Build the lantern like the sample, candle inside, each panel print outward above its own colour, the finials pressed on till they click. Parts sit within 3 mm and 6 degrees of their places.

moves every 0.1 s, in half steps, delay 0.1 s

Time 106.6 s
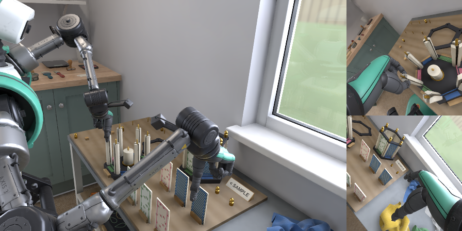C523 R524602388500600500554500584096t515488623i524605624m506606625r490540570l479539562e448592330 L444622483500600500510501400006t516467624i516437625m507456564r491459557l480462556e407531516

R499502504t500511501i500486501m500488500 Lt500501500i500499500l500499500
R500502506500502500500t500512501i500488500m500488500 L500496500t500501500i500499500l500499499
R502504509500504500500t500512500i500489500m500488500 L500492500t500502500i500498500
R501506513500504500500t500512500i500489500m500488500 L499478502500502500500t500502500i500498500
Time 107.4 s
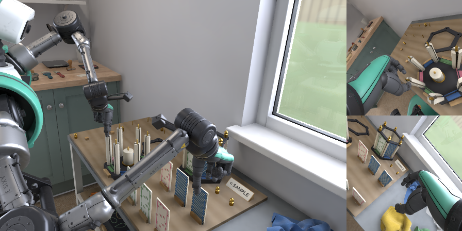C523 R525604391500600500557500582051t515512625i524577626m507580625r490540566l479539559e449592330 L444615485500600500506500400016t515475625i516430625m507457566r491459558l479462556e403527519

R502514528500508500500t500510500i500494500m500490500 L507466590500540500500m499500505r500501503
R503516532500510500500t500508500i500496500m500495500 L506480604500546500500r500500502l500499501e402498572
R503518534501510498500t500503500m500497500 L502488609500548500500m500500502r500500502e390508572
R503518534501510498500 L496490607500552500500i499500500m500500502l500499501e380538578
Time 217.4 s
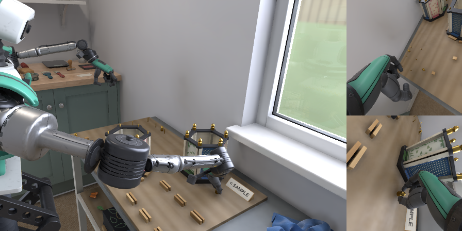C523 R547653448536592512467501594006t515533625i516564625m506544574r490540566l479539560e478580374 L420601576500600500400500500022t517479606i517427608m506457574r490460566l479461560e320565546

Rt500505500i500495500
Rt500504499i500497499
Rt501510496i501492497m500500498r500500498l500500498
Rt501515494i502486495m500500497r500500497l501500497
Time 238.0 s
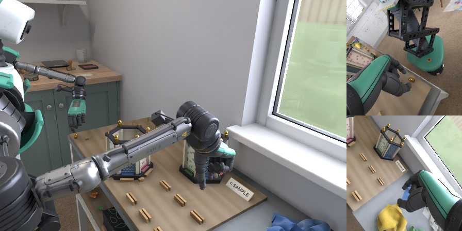C523 R524601388500600500553500585016t515525624i515569625m507543574r490540566l479539560e446565321 L390645545501600501492499600016t515474624i515431625m506457574r490460566l478461560e318568545

L501538498500502500500i500504500
L502530501t500496500i500504500
L500518500t500496500i500505500
hold
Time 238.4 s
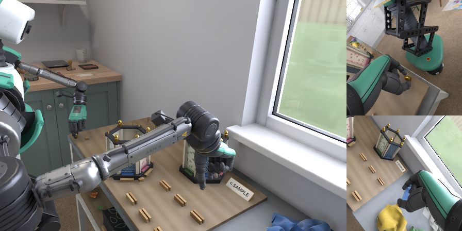C523 R524601388500600500553500585016t515525624i515569625m507543574r490540566l479539560e446565321 L390652544501600501493499600008t515469624i516436625m506456574r490460566l478461560e322568546

Lt500496500i500505500
Lt500496500i500505500
Lt500496500i501505500
Lt500497499i500504499
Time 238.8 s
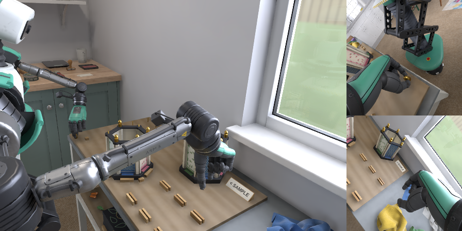C523 R524601388500600500553500585016t515525624i515569625m507543574r490540566l479539560e446565321 L390652544501600501493499600003t515466625i515440626m506456574r490460566l478461560e322568546

Lt501491497i502509497m500500497r500500498l501500498
Lt501486495i502514494r500500497
Lt501485494i502514494m500500497l501500497
L500498500t501484494i502515494m500500497r500500497
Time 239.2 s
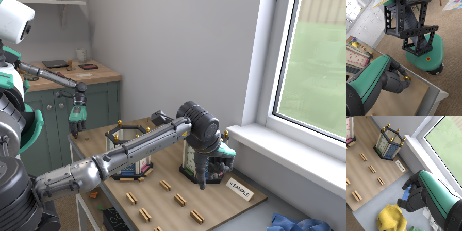C523 R524601388500600500553500585016t515525624i515569625m507543574r490540566l479539560e446565321 L390652544501600501493499600001t515465624i516442625m506456572r490460564l479461558e321568546

L501494498t502485495m500500497r500500497l501500498
L506482493m500500497l500500498
L515468484m500500497r500500497l500500498
L530456467
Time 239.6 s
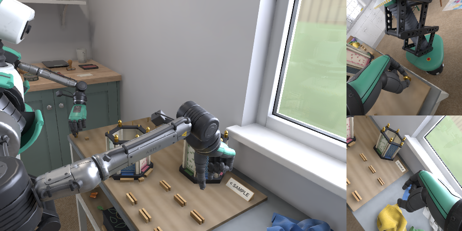C523 R524601388500600500553500585016t515525624i515569625m507543574r490540566l479539560e446565321 L391650543501600501493499600001t515465624i516442625m506456569r490460561l479461555e321568546

L544448450m500500497r500500497l500499498
L556446437
L564446429t502485495m500500497r500499498l500499498
L567448426
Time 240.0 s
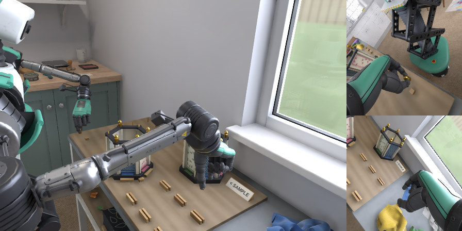C523 R524601388500600500553500585016t515525624i515569625m507543574r490540566l479539560e446565321 L401639532500600501493499600001t515465624i516442625m506456566r491460558l479460553e324567547

L567448426500498500500m500500497r499499498l500499498
L565448425e563478518
L566446423e570470516
L565446425m500499499r500498499e571474512
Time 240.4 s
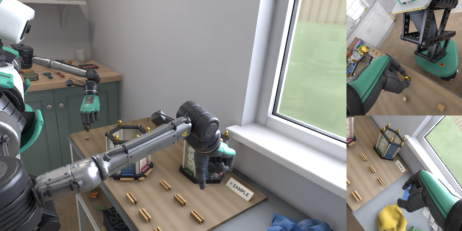C523 R524601388500600500553500585016t515525624i515569625m507543574r490540566l479539560e446565321 L415628517500600501492499600001t515465624i516442625m506456563r490459556l478459551e335564551

L565448425e574476509
L565448425e582472503
L567448426498500499500e588468496
L565448425e588470490
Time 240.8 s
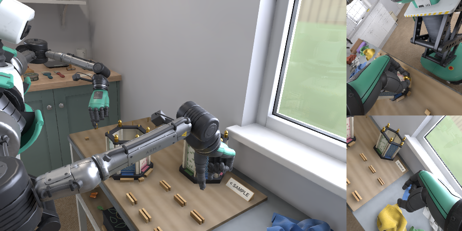C523 R524601388500600500553500585016t515525624i515569625m507543574r490540566l479539560e446565321 L429617501500600501492499600001t515465624i516442625m506455562r490457556l478459551e352558553

L564452429e581470486
L553464438e571476483
L543474452e554484484
L525490472e534494489
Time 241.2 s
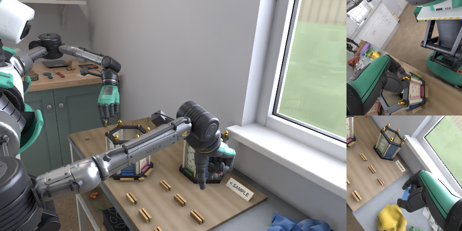C523 R524602388500600500553500585016t515525624i515569625m507543574r490540566l479539560e446565321 L442608487499600501492499600001t515465624i516442625m506455562r490457556l478459551e370551551

L514498487e516496494
hold
hold
hold
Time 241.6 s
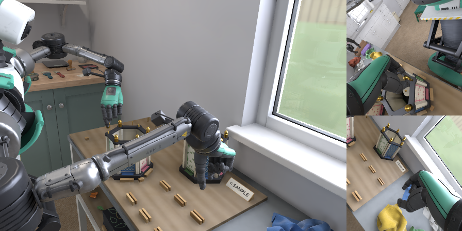C523 R524601388500600500553500585016t515525624i515569625m507543574r490540566l479539560e446566321 L444608484500600501492499600001t515465624i516442625m506455562r490457556l478459551e375550549

hold
L500504500496500499500
L500510500492500500500
L498516499492500500500
L500518500492500498500
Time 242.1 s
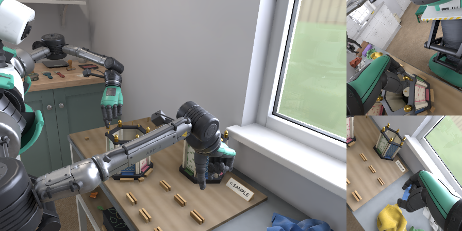C523 R524601388500600500553500585016t515525624i515569625m507543574r490540566l479539560e446566321 L444609484500600498492502600001t515465624i516442625m506455562r490457556l478459551e374552550

L500516500
L499510502
hold
L500502500
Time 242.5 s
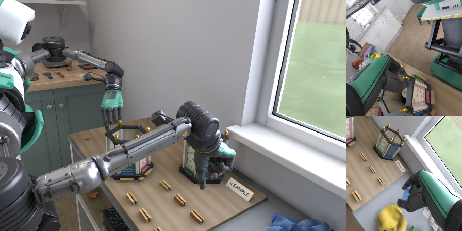C523 R524601388500600500553500585016t515525624i515569625m507543574r490540566l479539560e446566321 L444612484501600494492506600001t515465624i516442625m506455562r490457556l478459551e373554550

hold
hold
L498502499t503481493i503518493m500500501
L498506499t504471488i505528487r500500501
L500510500t505469485i506531484
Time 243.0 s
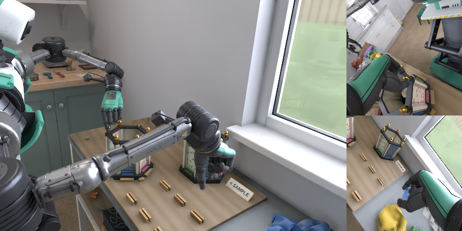C523 R524601388500600500553500585016t515525624i515569625m507543574r490540566l479539560e446566321 L444612484501600494492506600001t515464624i516442625m506455562r490457556l478459551e374554550

L500514500t505469485
L498518499499500502500r500500499
L498522499
L498526499
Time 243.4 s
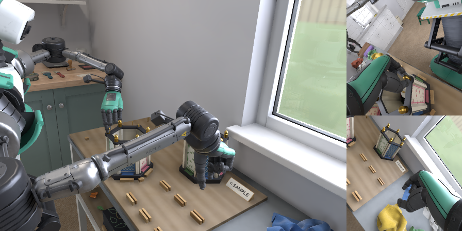C523 R524601388500600500553500585016t515525624i515569625m507543574r490540566l479539560e446566321 L444613484501600494492506599000t515463623i517442625m506455563r490457556l478459551e374555550

L498526499
L498526499
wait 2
Lt502484494i503516493
L498522499t500499500i500501500
L498518499t500501500i500499500
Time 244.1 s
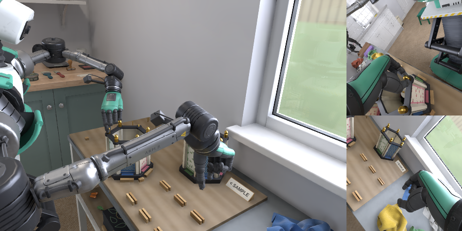C523 R524601388500600500553500585016t515525624i515569625m507543574r490540566l479539560e446566321 L445614484501600494492506599000t515464623i517443625m506455563r490457556l478459551e374556550

L498508499t500501500i499499500e502496499
L500490500t500501500i499499500e501490498
L499476502t500502500i499499500e496486499
L505462510500494500500t501508500i499492500m500502503r500500503l500500502
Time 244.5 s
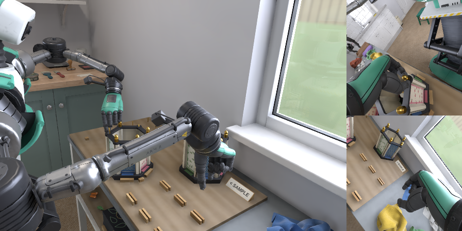C523 R524601388500600500553500585016t515525624i515569625m507543574r490540566l479539560e446565321 L444614484500600494492506600006t515467624i516439626m506455563r490457556l478459551e374554550

L512456522502486501500m500501503r500501504l500501503
L523458544502472501500t500506500i499493499m500501507r500502507l501502506
L534466564502460501500i500498500l500501504
L543484581502448501500m500500503r500500504
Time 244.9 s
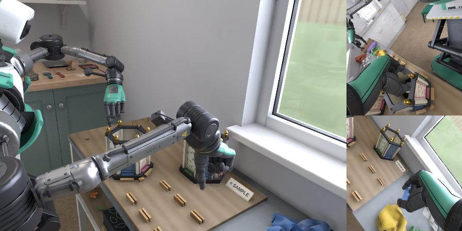C523 R524601388500600500553500585016t515525624i515569625m507543574r490540566l479539560e445565321 L447606489501600495482505598015t515474624i515432625m506456567r490458560l478460554e371552550

L549504591502442501500i500501500m500500502r500500502l500500502e474494505
L548522593502442501500m500500502r500500502
L549532591502442499500
L547542589504442499500m500500502r500500502l500500502
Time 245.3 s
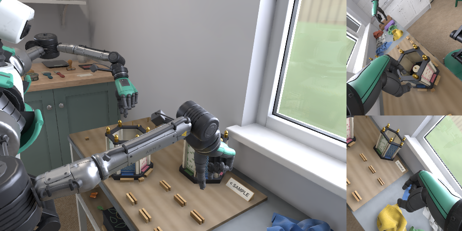C523 R524601388500600500553500585016t515525624i515569625m507543574r490540566l479539560e445565321 L456606507502600496445504583016t515475624i515432625m507457571r490459564l478460557e365551552

L547544589504442501500m500500502r500501501e500498500
L547546589502444501500m500500502e513496498
L547544589502444501500l501501501
L547548589504444501500
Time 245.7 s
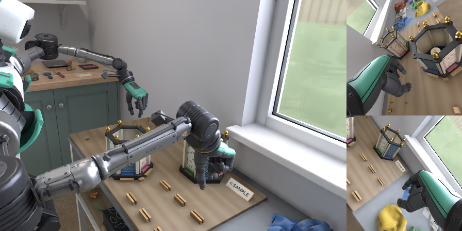C523 R524601388500600500553500585016t515525624i515569625m507543574r490540566l479539560e446566321 L467616529502600498413503550016t515475624i515432625m507457573r490460566l478460559e366552551

L547546589504442501500
L547546589502442501500
L548546587502444499500e547510489
L548546587504444501500e548520487
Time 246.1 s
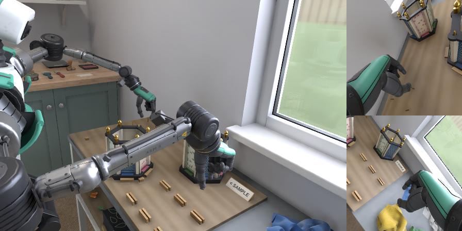C523 R524601388500600500553500585016t515525624i515569625m507543574r490540566l479539560e446565321 L476624545501600499401501515016t515475624i515432625m507457574r490460566l479461560e372553550

L548546587504444501500e557528483
L548550585502444501500e567528476
L548546580502448501500e565536471
L537546565502458501500e558544471
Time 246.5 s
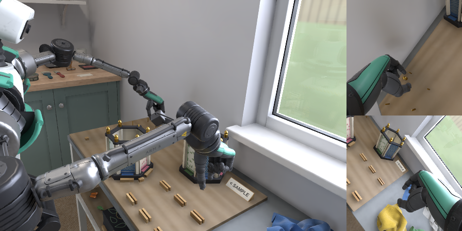C523 R524601388500600500553500585016t515525624i515569625m507543574r490540566l479539560e446565321 L487635566500600499405500470016t515475624i515432625m507457574r490460566l479461560e387560545

L527546545502468501500
L516536525502482499500
L508526509502492499500
L502514501
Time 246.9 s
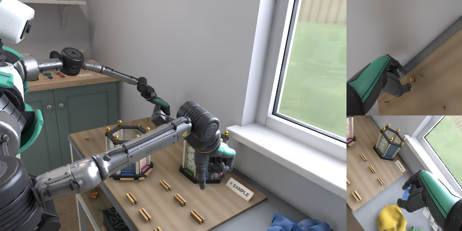C523 R524601388500600500553500585016t515525624i515569625m507543574r490540566l479539560e445565321 L491643575499600499412499452016t515475624i515432625m507457574r490460566l479461560e394566542

L501506498
hold
hold
L500516500t500499500i500502500
